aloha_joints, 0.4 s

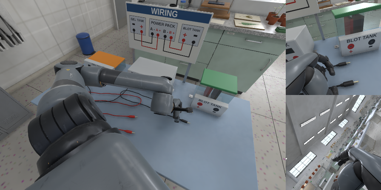R joints 108 82 -61 135 -145 74 -6, 510 -44 569, 71 69 12, 68 -72 12, 96, tips 17 -13 122, 29 106 123, 6 107 125, -18 107 121. L joints 12 75 -29 134 -146 69 -77, 448 188 43, 16 -36 -92, -82 -56 8, 13, tips 17 -26 107, 26 -67 109, 6 -44 75, -13 -40 67. Torso joints 615. Base. Head 49 49. Camera 101 59 567, 43 50 -75, 75 -66 0
[0.216, 1.310, -0.505, 2.333, -2.555, 1.200, -1.340, 0.13, 0.017, -0.026, 0.107, 0.026, -0.067, 0.109, 0.006, -0.044, 0.075, -0.013, -0.040, 0.067, 1.884, 1.432, -1.062, 2.353, -2.536, 1.294, -0.107, 1.00, 0.017, -0.013, 0.122, 0.029, 0.106, 0.123, 0.006, 0.107, 0.125, -0.018, 0.107, 0.121, 0.615, 0.000, 0.000, 0.000, 0.853, 0.849]

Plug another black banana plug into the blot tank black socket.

[0.277, 1.139, -0.627, 2.229, -2.689, 1.235, -1.359, 0.14, 0.017, -0.026, 0.107, 0.025, -0.067, 0.108, 0.006, -0.043, 0.074, -0.013, -0.041, 0.067, 1.886, 1.432, -1.061, 2.354, -2.535, 1.296, -0.108, 1.00, 0.017, -0.013, 0.122, 0.029, 0.106, 0.124, 0.006, 0.107, 0.125, -0.018, 0.107, 0.121, 0.615, 0.000, 0.000, 0.000, 0.850, 0.849]
